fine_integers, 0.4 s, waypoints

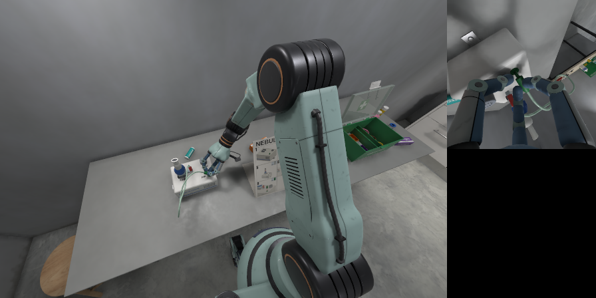R 350 205 119, -37 58 -73, -56 48 67, 14, tips 0 -24 146, 10 4 143, -10 -2 143. Base. Camera 42 196 730, 56 -11 -82, -20 -98 0
34994,20481,11913,10745,-25930,-11032,1397,0,-2379,14635,998,441,14344,-1005,-201,14278,0,0,0

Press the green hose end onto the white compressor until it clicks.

35038,20196,11843,10766,-25889,-10971,0,0,-2322,14653,-435,-128,13453,543,-26,13518,-5,-11,0
